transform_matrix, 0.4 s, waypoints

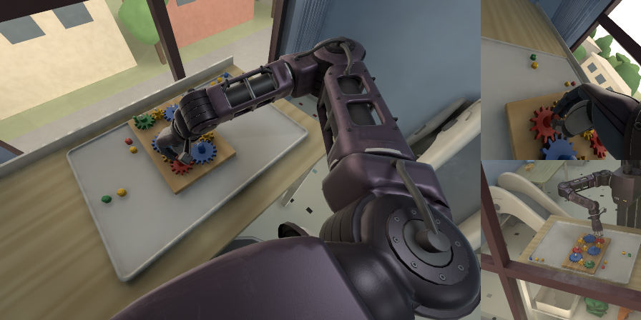R 419 19 80, 0 0 -100, 65 76 0, 10, tips 13 28 104, 20 50 105, 5 51 106, -8 34 52, -18 33 47. Base. Camera 113 -30 492, 47 -21 -86, -41 -91 0
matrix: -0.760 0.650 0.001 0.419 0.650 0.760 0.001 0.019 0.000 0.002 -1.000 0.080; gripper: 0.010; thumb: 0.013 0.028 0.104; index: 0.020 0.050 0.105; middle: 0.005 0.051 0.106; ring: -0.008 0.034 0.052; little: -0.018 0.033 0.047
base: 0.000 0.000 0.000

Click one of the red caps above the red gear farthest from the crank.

matrix: -0.757 0.653 0.000 0.419 0.653 0.757 0.002 0.037 0.001 0.002 -1.000 0.090; gripper: 0.012; thumb: 0.013 0.026 0.104; index: 0.020 0.052 0.105; middle: 0.005 0.053 0.105; little: -0.018 0.033 0.048
